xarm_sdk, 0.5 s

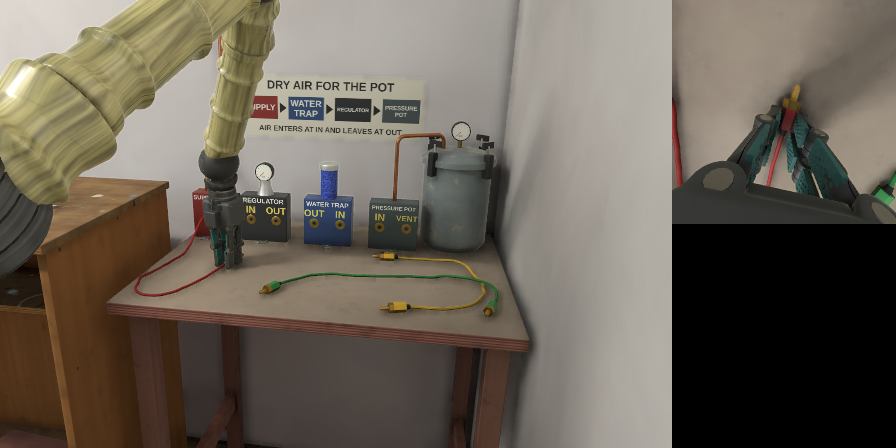R 745 -70 21, 7 0 -100, -11 -99 0, 19. Base. Camera -255 -746 487, 88 36 -31, 38 -93 2
arm.set_servo_cartesian([744.8, -70.1, 20.7, -179.8, -4.0, -6.2])
arm.set_gripper_position(144)
base.move(0.0, 0.0, 0.0)

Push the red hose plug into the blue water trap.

arm.set_servo_cartesian([755.8, -87.2, 59.2, -179.4, -4.0, -4.2])
arm.set_gripper_position(0)
base.move(0.1, 0.0, 0.0)
